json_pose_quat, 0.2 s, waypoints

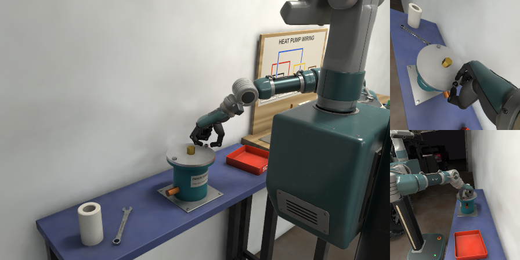R 505 -138 932, 3 3 -100, 77 64 4, 11, tips 18 28 106, 17 65 108, 7 43 74, -10 41 65, -22 40 58. Camera -198 606 1407, 66 -65 -38, -69 -72 2
{"arm": {"position": [0.505, -0.138, 0.932], "rotation": [0.007, 0.422, 0.906, 0.020], "gripper": 0.011, "thumb": [0.018, 0.028, 0.106], "index": [0.017, 0.065, 0.108], "middle": [0.007, 0.043, 0.074], "ring": [-0.010, 0.041, 0.065], "little": [-0.022, 0.040, 0.058]}}

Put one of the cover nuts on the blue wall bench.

{"arm": {"position": [0.505, -0.137, 0.932], "rotation": [0.014, 0.703, 0.711, 0.014], "gripper": 0.012, "little": [-0.021, 0.039, 0.060]}}
